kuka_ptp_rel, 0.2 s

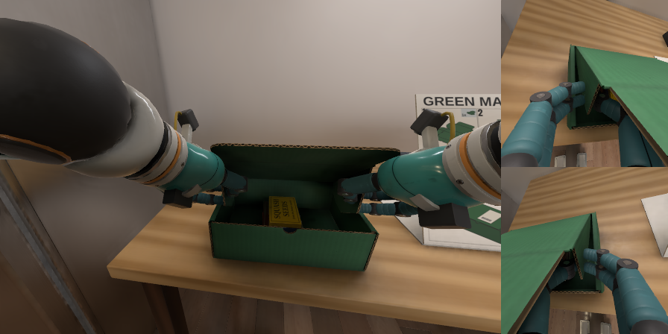R joints 66 61 -75 133 -159 71 10, 465 -124 111, 71 20 -68, 6 -97 -22, 0, tips 0 -10 142, 12 5 143, -12 4 144. L joints 60 53 -67 132 -160 79 5, 460 94 108, 71 -19 -68, -6 -97 22, 0, tips 0 9 142, 12 -6 143, -12 -5 144. Torso joints 480. Base. Head 8 23. Camera 200 13 271, 91 13 -39, 14 -99 0

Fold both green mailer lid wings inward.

R: PTP_REL {A1 0.62, A2 0.20, A3 0.40, A4 0.17, A5 1.00, A6 0.20, A7 -0.24}
L: PTP_REL {A1 0.47, A2 0.29, A3 0.46, A4 0.31, A5 0.87, A6 0.26, A7 -0.15}
